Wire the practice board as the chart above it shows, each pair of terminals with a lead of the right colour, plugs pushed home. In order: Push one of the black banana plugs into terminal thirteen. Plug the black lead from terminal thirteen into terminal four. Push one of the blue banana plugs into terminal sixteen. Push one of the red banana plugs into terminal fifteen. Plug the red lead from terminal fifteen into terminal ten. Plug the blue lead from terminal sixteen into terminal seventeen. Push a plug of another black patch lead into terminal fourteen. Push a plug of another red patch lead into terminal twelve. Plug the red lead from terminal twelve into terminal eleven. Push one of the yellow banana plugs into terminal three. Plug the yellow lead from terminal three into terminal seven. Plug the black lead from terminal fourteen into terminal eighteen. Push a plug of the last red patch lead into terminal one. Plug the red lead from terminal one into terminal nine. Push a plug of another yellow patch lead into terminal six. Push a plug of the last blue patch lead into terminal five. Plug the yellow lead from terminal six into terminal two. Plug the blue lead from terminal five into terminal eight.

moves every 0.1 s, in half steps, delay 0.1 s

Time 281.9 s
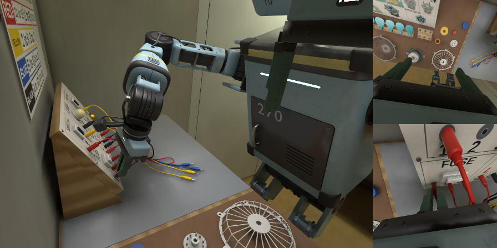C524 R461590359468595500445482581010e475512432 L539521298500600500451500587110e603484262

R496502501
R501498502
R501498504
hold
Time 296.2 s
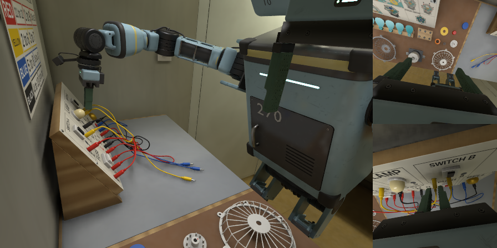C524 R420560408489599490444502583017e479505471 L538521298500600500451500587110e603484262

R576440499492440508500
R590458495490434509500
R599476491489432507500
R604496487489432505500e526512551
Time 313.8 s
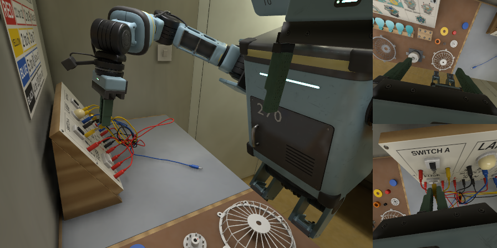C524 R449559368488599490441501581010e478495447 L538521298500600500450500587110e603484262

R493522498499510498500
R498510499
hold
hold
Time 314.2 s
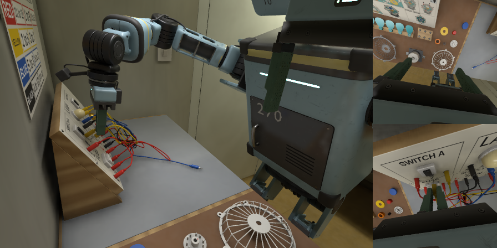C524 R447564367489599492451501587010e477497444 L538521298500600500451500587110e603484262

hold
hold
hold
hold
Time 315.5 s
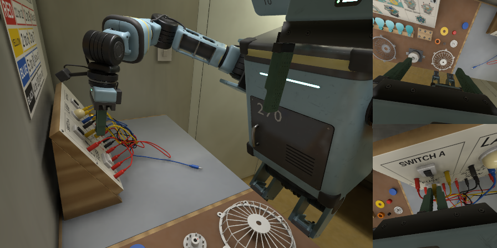C524 R446564366488599492450501587010e477497444 L538521298500600500451500587110e603484262

R487508491
R487508491
R485510491
R483512490
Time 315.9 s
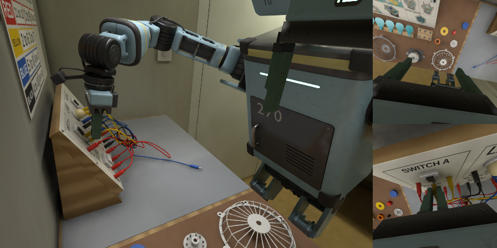C524 R444566364488599491449502586010e477499441 L538521298500600500451500587110e603484262

R483514490
R485512491
hold
R498504499
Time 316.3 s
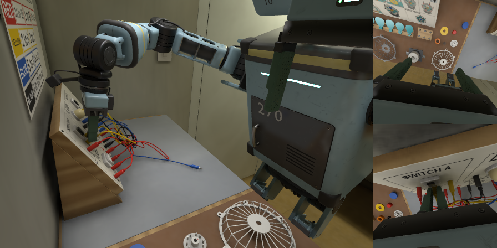C524 R442567363488599491449502586010e476500439 L538521298500600500451500587110e603484262

R501500502
R502500501
hold
hold
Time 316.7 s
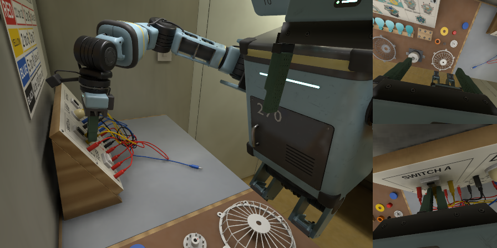C524 R442567363488599491449502586010e476500440 L538521298500600500450500587110e603484262

R502498499500500500510
R502498499500500500507
hold
hold
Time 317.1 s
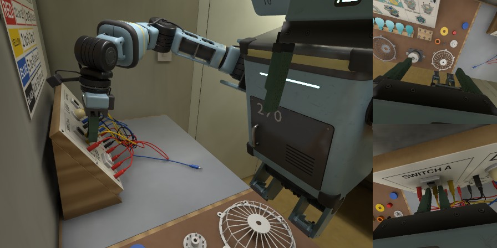C524 R442567363487599491449502586017e476500440 L538521298500600500451500587110e603484262

R501498502
R503488503
R512474507500496500500
R531452515499484502500e508470531
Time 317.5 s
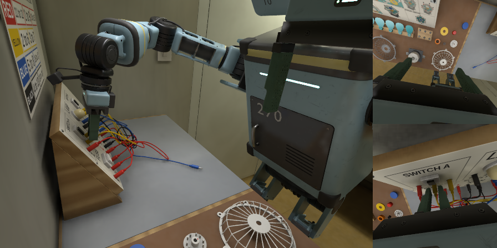C524 R443565364487599490449502586017e476500441 L538521298500600500451500587110e603484262

R548438525495470505505e512462555
R567442534492452508500e512474579
R585460540490436511500e516488593
R594488544490430509500e515508595
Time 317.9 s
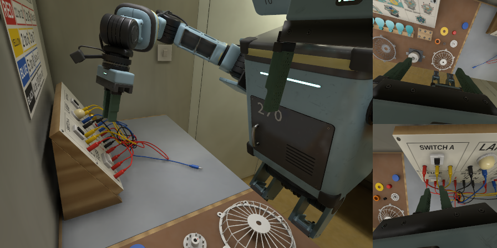C524 R455553370486597482427502568022e479493453 L538521298500600500451500587110e603483262

R598508545487428507500e515526595
R598526543487428505500e515538587
R597534541485428504500e517544580
R595550539484428500500e517550572
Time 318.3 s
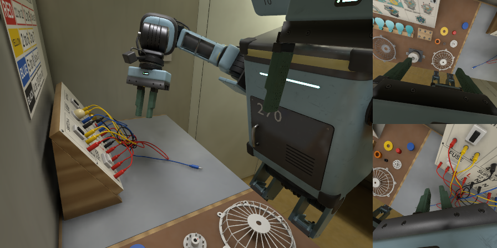C524 R476555379493594467402500521022e482497473 L538521298500600500451500587110e603484262

R593560538485428498500
R588566535484428496500
R583570534484428494500
R578578536485428491500
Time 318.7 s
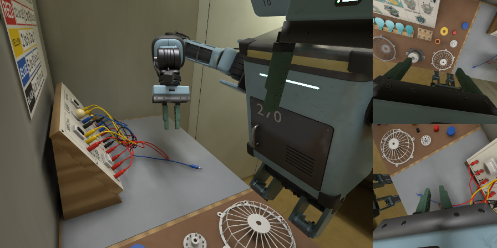C524 R496568387515589457406500467022e486509487 L538521298500600500451500587110e603484262

R571582533487428491500
R562588531489430488500e492536492
R550590526489432488500
R536578520491442490500
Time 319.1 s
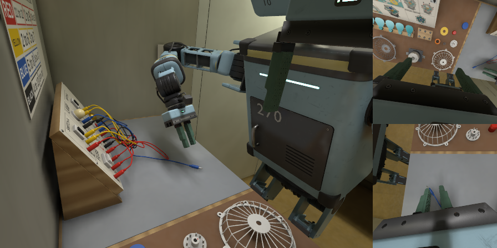C524 R511587395543583464436501424022e486519490 L538521298500600500450500587110e603484262

R522560513494454491500
R508538506497472495500
R503524503
R501512502500498500500
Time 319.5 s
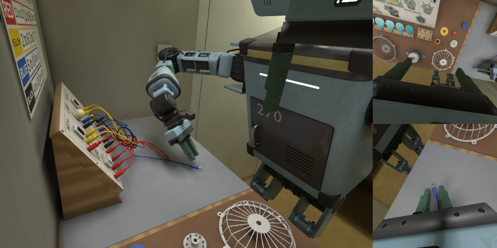C524 R515598397557579475460500408022e482526483 L538521298500600500451500587110e603484262

hold
hold
hold
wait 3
R502518501500486500500
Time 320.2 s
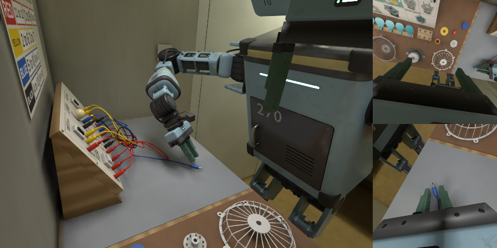C524 R515599397557579476460500408022e482527483 L538521298500600500451500587110e603484262

R503534503500476500500
R502538501500482500500
R500534500e493510481
R500526500
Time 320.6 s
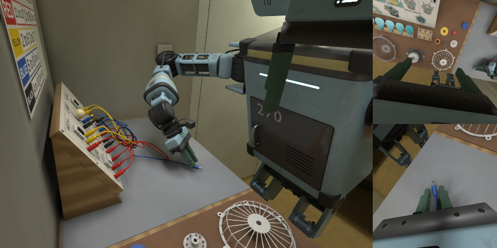C524 R515606397559579482472500404022e480530478 L538521298500600500451500587110e603484262

R501514502
hold
hold
R500504500502500499478
hold
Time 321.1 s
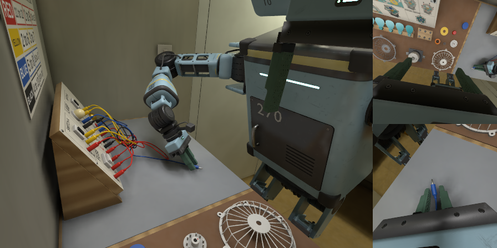C524 R515608397559579482472500404022e480531477 L538521298500600500451500587110e603484262

hold
hold
hold
hold
R501490504
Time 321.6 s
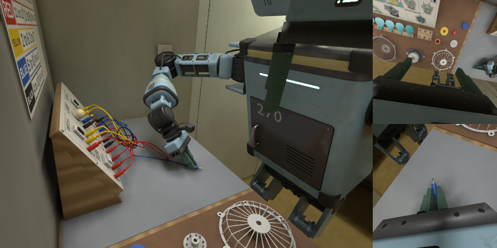C524 R515608397559579482472500404010e480531476 L538521298500600500451500587110e603484262

R499472504501502502500
R488438503501514504500
R480412503502526506500
R465400507504542507500e534450566
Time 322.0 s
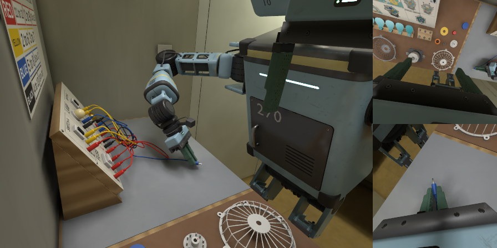C524 R514602398557580481467500405010e481528480 L538521298500600500451500587110e603484262

R452402513506554509500
R436406517507558511500
R425412522509560510500
R416420526510560508500
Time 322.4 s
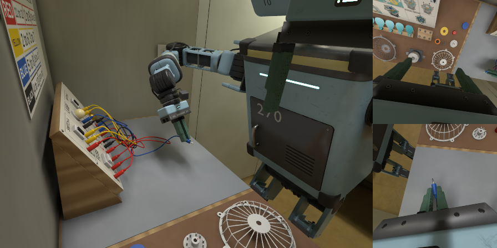C524 R504580400541584465435500424010e490519495 L538521298500600500451500587110e603484262

R410428528512560507500
R405436531512560507500
R401442534514560505500
R398450535513560503500e503482503
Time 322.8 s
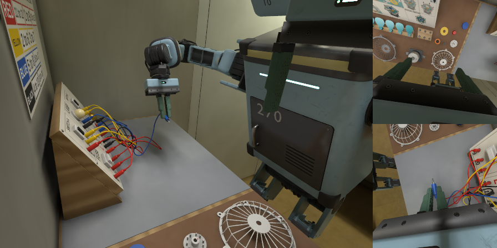C524 R484564407518589459408500461010e497516503 L538521298500600500451500587110e603484262

R394456536513560503500e497478495
R390462539515560502500
R388470540516560500500
R386478538514560498500
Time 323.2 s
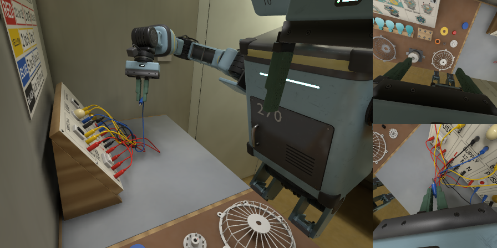C524 R461553415499593464400501506010e497513502 L538521298500600500451500587110e603484262

R388486538514560496500
R388498538513562495500e468476457
R387512534513562495500e464474448
R389530527513560495500
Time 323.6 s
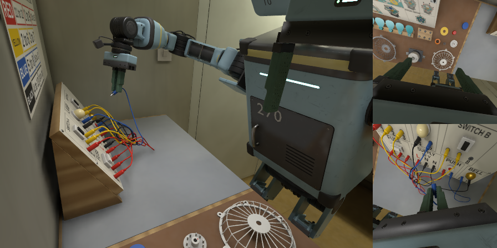C524 R436550423489597477413502550010e491508495 L538521298500600500451500587110e603484262

R400546520513558493500
R424552510509548494500
R453550502505536495500
R477538498503522497500
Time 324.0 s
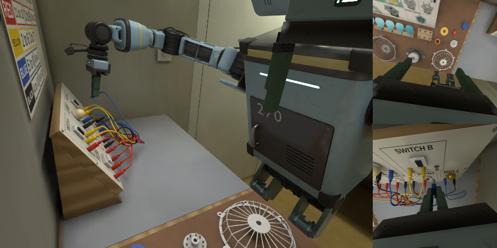C524 R416558428488599490442501581010e483507481 L538521298500600500451500587110e603484262

R489524497
R495512497501502502500
R498506499
hold
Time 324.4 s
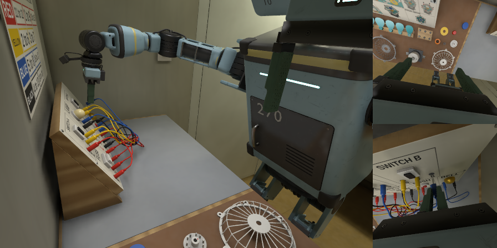C524 R412564427488599493450501587010e481508477 L538521298500600500451500587110e603484262

hold
hold
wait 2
R493502498502498493500
R488506493505498488500
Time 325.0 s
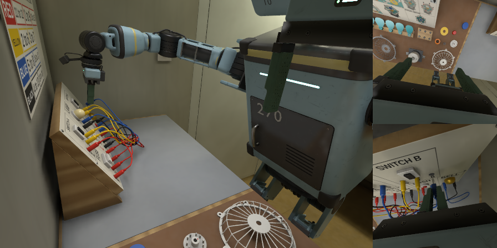C524 R412564427489599493450501587010e481508477 L538521298500600500451500587110e603484262

R487508489
R487508491
R486508493
R485510491
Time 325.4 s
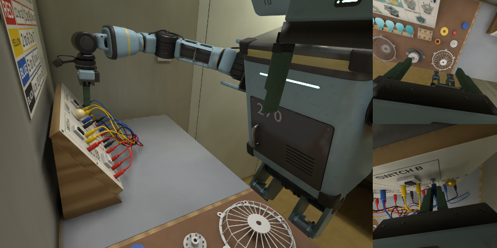C524 R409566425494600495450501587010e478509470 L538521298500600500451500587110e603484262

R483512490
R480514489
hold
hold
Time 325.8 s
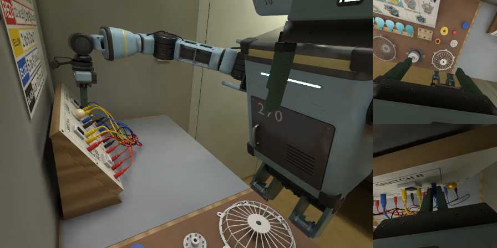C524 R407567424494600495450501587010e477510466 L539521298500600500451500587110e603484262

R496504499
R501500502e503492512
hold
R502498499
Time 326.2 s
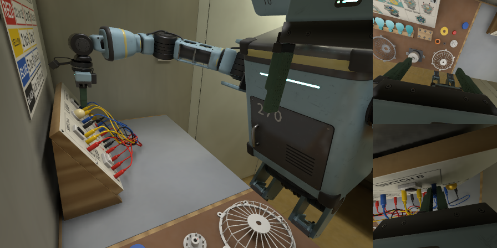C524 R407567424494600495450501586010e477510467 L538521298500600500450500587110e603484262

hold
hold
R500498500500500500510
R500498500500500500507
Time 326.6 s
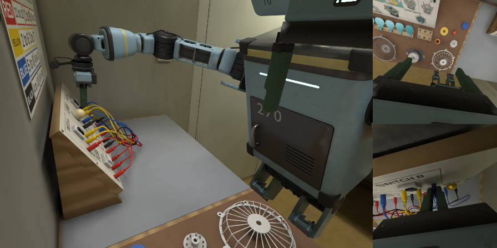C524 R407567424493600495450501587010e477509467 L538521298500600500451500587110e603484262

hold
hold
R502500501
R507490504
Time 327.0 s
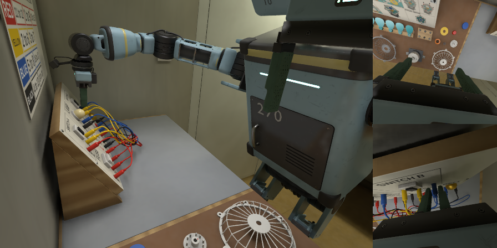C524 R407567424493600495450501587017e477509467 L538521298500600500451500587110e603484262

R514474507
R529448507497500505500
R543426505494500510500
R558418501491500515500e538470575
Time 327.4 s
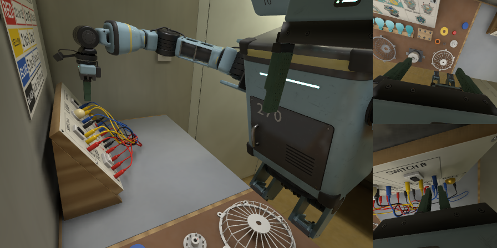C524 R412559425490599494450501586017e479507472 L538521298500600500451500587110e603484262

R568420492489500520500
R575424485489500521500
R577432478489500520500
R564450477490500517500
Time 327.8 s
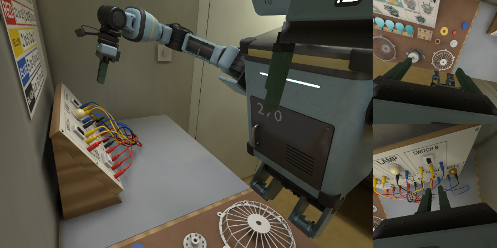C524 R427541424476596486450500587017e488502488 L538521298500600500451500587110e603484262

R549466481493500512523
R531482486495500505500
R520490489497500503540
R509496496
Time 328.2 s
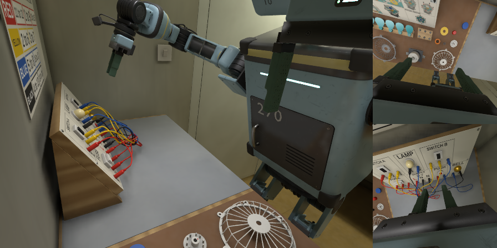C524 R437534420468593481450500587041e493503495 L538521298500600500451500587110e603484262

R504498499
hold
R500500500499500498510
hold
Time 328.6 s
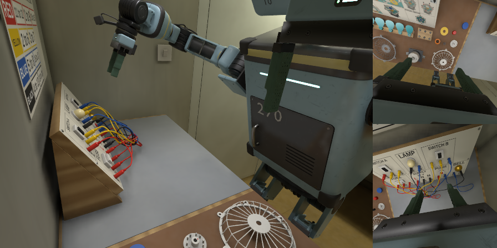C524 R437534420467593481450500587067e493503495 L538521298500600500451500587110e603484262

hold
hold
hold
hold
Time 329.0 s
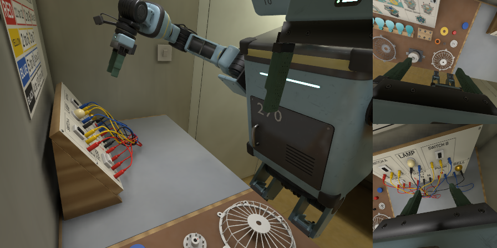C524 R437534420468593481450501587070e493503495 L538521298500600500451500587110e603484262

hold
hold
hold
hold
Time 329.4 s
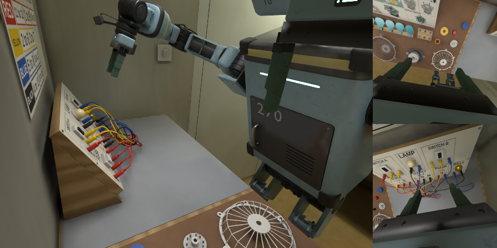C524 R437534420468593481450501587070e493503495 L538521298500600500451500587110e603484262

done
